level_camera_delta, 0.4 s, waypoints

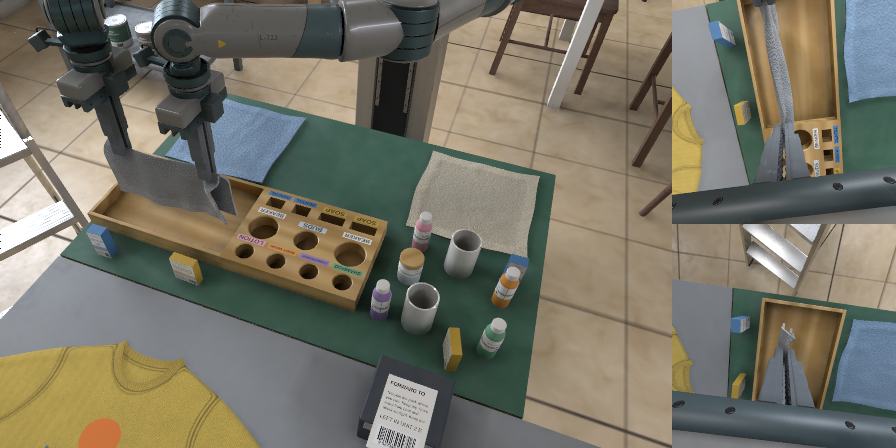R -384 634 732, -1 100 -5, 35 5 93, 5. L -217 633 668, -1 100 -4, 35 4 94, 5. Camera 1579, 1 76 65, 100 -2 0

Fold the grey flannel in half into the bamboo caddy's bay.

R475523477496499502500 L476523477495500502499
